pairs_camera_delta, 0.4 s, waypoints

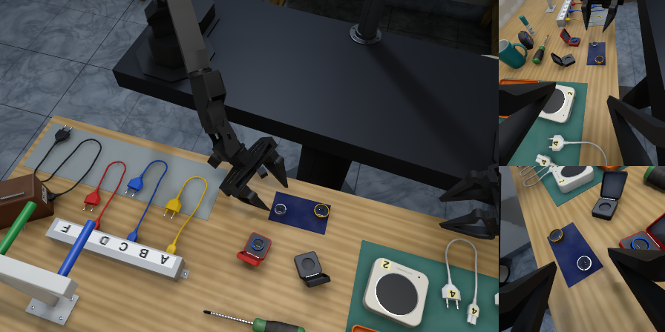R 53 63 841, 58 70 41, -58 71 -40, 66. L 352 82 694, -72 33 61, 34 -60 72, 66. Camera 1603, -1 -52 -86

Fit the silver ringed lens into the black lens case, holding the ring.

R: position x=+12 y=+27 z=+42 rotation rx=-0.1 ry=-0.1 rz=+0.0 grip=-26 | L: position x=+0 y=+0 z=+0
